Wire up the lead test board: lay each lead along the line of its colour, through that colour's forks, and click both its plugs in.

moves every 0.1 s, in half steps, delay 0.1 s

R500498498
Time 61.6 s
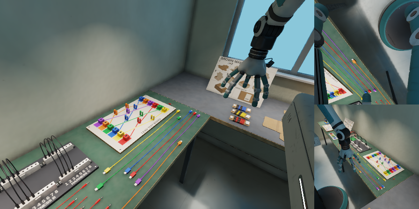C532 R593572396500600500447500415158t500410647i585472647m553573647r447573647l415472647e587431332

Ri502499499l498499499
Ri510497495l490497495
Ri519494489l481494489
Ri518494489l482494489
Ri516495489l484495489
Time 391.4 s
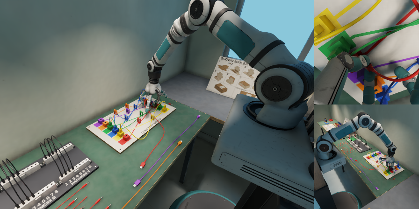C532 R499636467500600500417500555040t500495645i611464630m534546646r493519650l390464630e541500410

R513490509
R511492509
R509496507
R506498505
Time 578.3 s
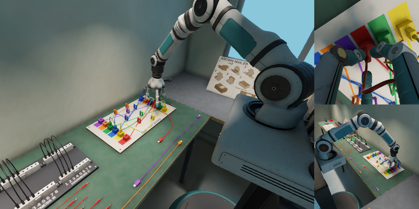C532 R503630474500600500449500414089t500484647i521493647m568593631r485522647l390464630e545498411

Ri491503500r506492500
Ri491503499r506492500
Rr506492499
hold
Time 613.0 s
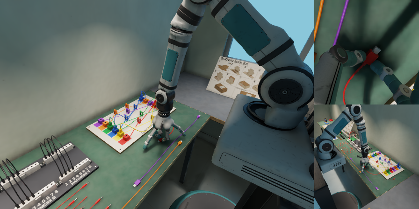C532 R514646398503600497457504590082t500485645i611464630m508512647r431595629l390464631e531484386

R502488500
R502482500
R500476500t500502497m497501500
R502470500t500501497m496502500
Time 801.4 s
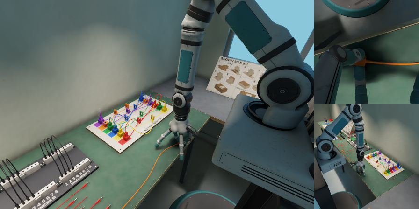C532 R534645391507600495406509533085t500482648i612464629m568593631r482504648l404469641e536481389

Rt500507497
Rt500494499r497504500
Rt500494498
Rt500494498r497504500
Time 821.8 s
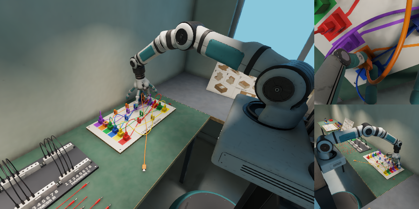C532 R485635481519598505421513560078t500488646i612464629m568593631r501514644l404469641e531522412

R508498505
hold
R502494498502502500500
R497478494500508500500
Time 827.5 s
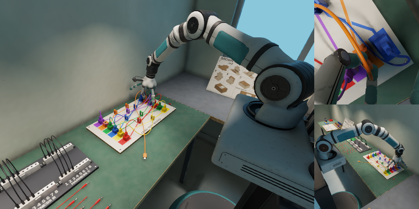C532 R487635485484599499562511578078t500488646i612464629m568593631r501514644l404469641e542513417

R502504496
R502504496
hold
R502504498
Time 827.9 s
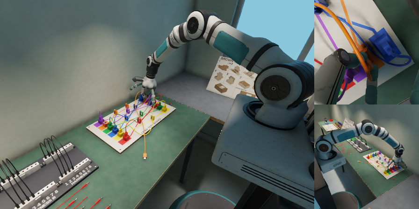C532 R487636485484599499562511578078t500488646i612464629m568593631r502514644l404469641e542513417

hold
hold
hold
R502506498
R502508496
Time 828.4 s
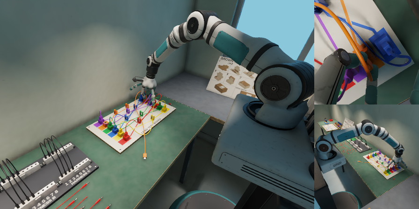C532 R487636485484599499562511578078t500488646i612464629m568593631r502514644l404469641e542513417

R502508496
R502508496
hold
R502508496500500500500
hold
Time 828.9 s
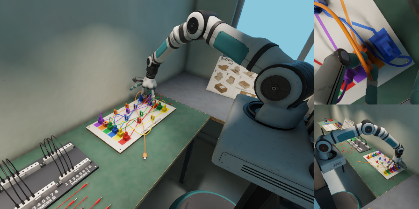C532 R487636485483599499562511578078t500488646i612464629m568593631r502514644l404469641e542513417

R502508498
hold
hold
R502508496
R502510496
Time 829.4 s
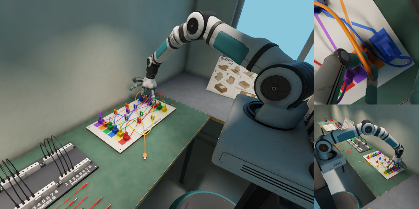C532 R487636485483599499562511578078t500488646i612464629m568593631r502514644l404469641e542514417

R502510496
R502510496
R502510496
R502510496
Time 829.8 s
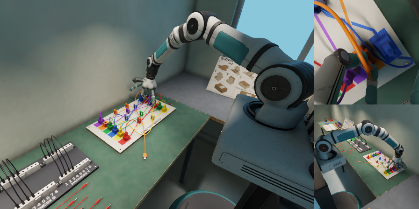C532 R487637485483599499562511578078t500488646i612464629m568593631r502514644l404469641e542514417

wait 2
R502510496
R502512496t500502500
Rt500503501
R502512496t500505500
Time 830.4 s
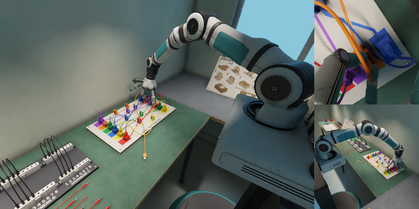C532 R487638485483599500562511578078t500487648i612464629m568593631r503513643l404469641e542514417

Rt500510497
Rt500514494
Rt500517490
hold
hold
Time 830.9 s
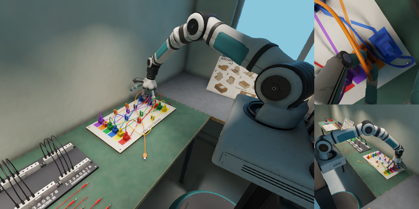C532 R487638485483599499562511577078t500487649i612464629m568593631r503513643l404469641e542514417

R500506496
R502502498
R502500500
R502498498
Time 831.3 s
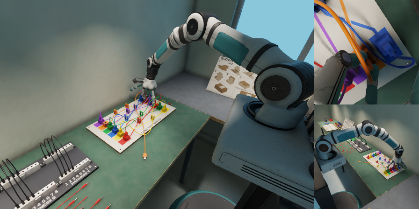C532 R487638485483599499562511577078t500488648i612464629m568593631r503513643l404469641e542514417

R502496498
R502494498
hold
hold
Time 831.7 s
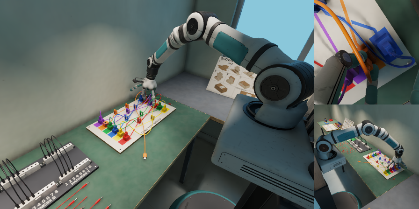C532 R487637485484599499562511578078t500487648i612464629m568593631r503513643l404469641e542514417

hold
R500498498
R500500498
hold
hold
R502500498
hold
R502502498
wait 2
Rt500492499r496503499
Rt500490499r496506500
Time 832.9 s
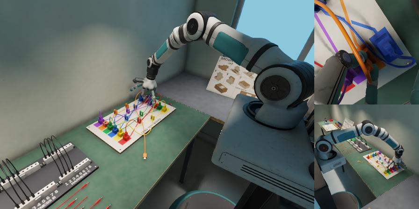C532 R487638485483599499562511578078t500487648i612464629m568593631r503513643l404469641e542514417

Rt500490499
Rt500490498r496506500
Rt500488499r494505500
Rt500489501r493504500
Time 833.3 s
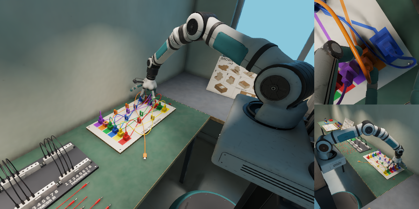C532 R487638485483599499562511578090t500475646i612464629m568593631r499519642l404469641e542514417

Rt500494501r491504500
Rt500500501r488507503
Rr490505504
Rt500502499r493502504
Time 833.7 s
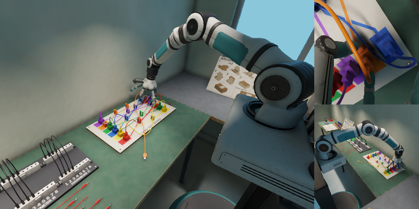C532 R487638485483599499562511578101t500467647i612464629m568593631r488524643l404469641e542514417

hold
hold
Rt500501500
hold
R500496498
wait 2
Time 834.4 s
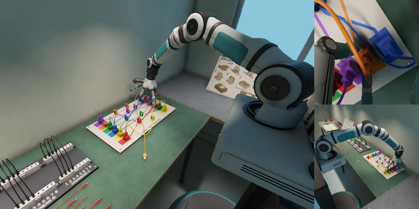C532 R487638485483599499562511578101t500470646i612464629m568593631r483525646l404469641e542514417

hold
R500492500
R500484500
R498474502
R496464502
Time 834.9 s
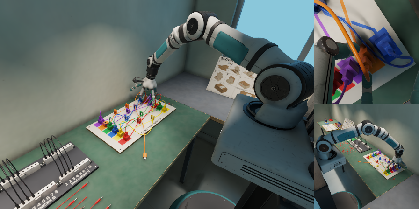C532 R487637485483599499562511578101t500470646i612464629m568593631r483525646l404469641e542513417

R496450504
R496438502
R498428500
R504422496
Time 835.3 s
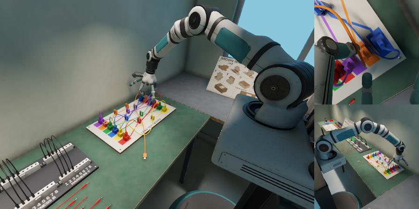C532 R486627486483599499562511578101t500470646i612464629m568593631r483525646l404469641e543508415

R513422491
R517432488
R513460489
R505486494
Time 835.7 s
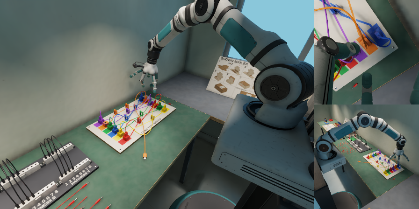C532 R488611485483599499562511578101t500470646i612464629m568593631r483525646l404469641e546496411

hold
hold
R501494472500490500500
R502490442500478498500
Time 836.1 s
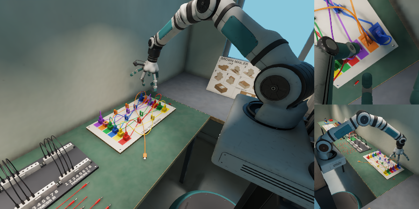C532 R488609484484599499562511578101t500470646i612464629m568593631r483525646l404469641e546495411

R503486418500470498500
R502488404500464498500
R503492398500458496500
R505496398500454496500
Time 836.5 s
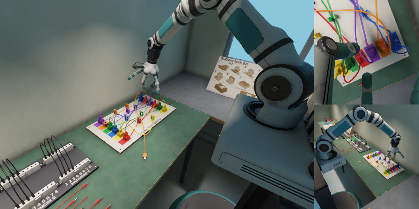C532 R488607468485599496544510589101t500470646i612464629m568593631r483525646l404469641e547485403

R505500398500450496500
R505504398500448496500
R504506400500448496500
R504506400500448496500
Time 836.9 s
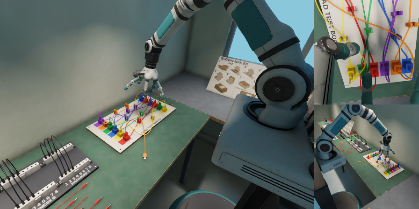C532 R489607445490599493509508599101t500470646i612464629m568593631r483525646l404469641e546477393

R505504398500448496500
R507504398502448496500
R506506400502448496500
R507506398502448496500
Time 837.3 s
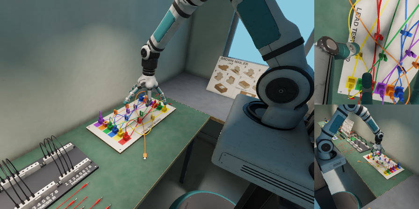C532 R490609423496600492469507595101t500470646i612464629m568593631r483525646l404469641e545471383

R505506398502450498500
R504508400502448498500
R506518402502448498500
R506528406502448498500
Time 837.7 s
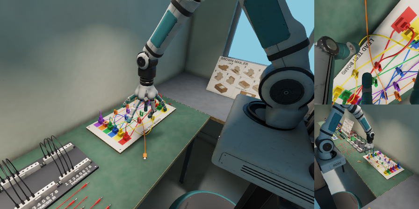C532 R491611401502600494435505576101t500470646i612464629m568593631r483525646l404469641e543467373

R507542412502448500500
R508556418504450500500
R508564426504454500500
R506566438502460500500
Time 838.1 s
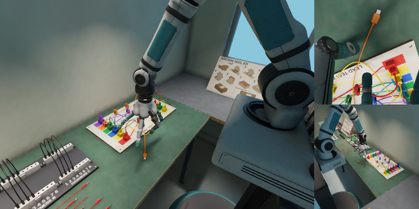C532 R492620381504600499411504545101t500470646i612464629m568593631r483525646l404469641e537469365

R504562464500476500500
R503552488
R502528500
hold
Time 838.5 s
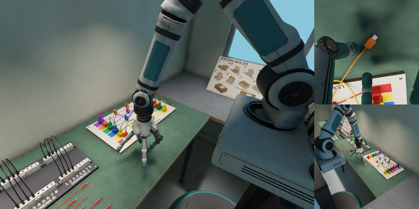C532 R492634372505600500404504526101t500470646i612464629m568593631r483525646l404469641e527477362

R502498500
hold
hold
hold
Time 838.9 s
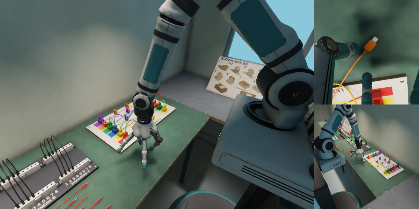C532 R492635372504600500404504527101t500470646i612464629m568593631r483525646l404469641e526478362

R502498502
hold
R504498502
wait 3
Rt500508500m493491508r493509501l510503504
Rm491487510r489513504l516506507
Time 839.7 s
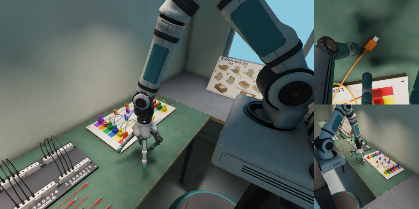C532 R493635373504600500404504527101t500470646i612464629m568593631r483525646l404469641e526478363

Rm491487510r489513503l516506507
Rm490487508r490514502l515505505
Rm490486507r490514501l511503503
Rm490486506r491513500l508502501
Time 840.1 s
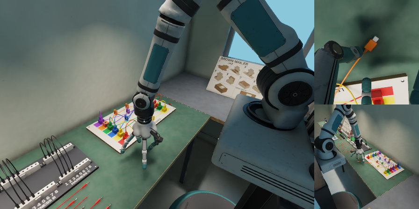C532 R493635373504600500404504527097t500478646i612464629m558579641r471539650l421475649e526478363

Rm490486505r491512498l506502500
Rm490486504r493510497l505502500
Rm489486503r493510497l505502500
Rm489486502r495507498l506502499
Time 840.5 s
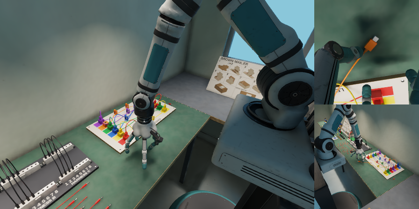C532 R493635373504600500404504527095t500478646i612464629m545562648r461554649l431478650e526478363

Rm490486501
Rm490486500l505502499
Rm498497498l506502499
Rm490486498l506502499
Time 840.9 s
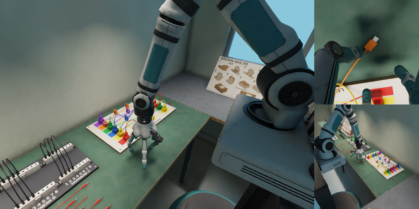C532 R493635373504600500404504527086t500478646i612464629m533545650r456561647l438480649e526478363

Rm492489499l505502499
Rl504501499
Rm493491499l503501499
Rm493491499
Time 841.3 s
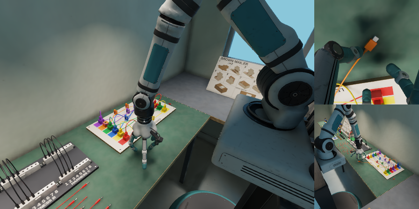C532 R493635373504600500404504527077t500478646i612464629m524534649r456561647l444482647e526478363

Rm493491499
Rm494491498
Rm496494499
hold
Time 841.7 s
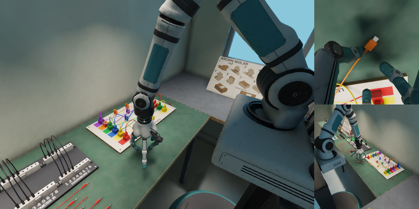C532 R493635373504600500404504527068t500478646i612464629m517523647r456561647l446482647e526478363

hold
R502512500506500501500
R502526498510500501500
R502532496508500503500
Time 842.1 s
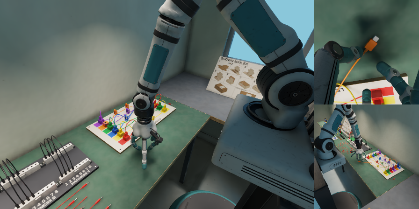C532 R493636373504600502404504527066t500478646i612464629m514520647r456561647l446482647e525478362

R502530498
R504524500
R502516502
hold
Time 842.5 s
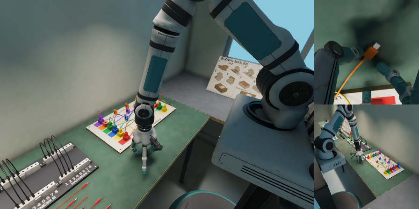C532 R493643372503600505404502527066t500478646i612464629m514520647r456561647l446482647e521483362

R502500500
hold
hold
hold
R504502498500500502500
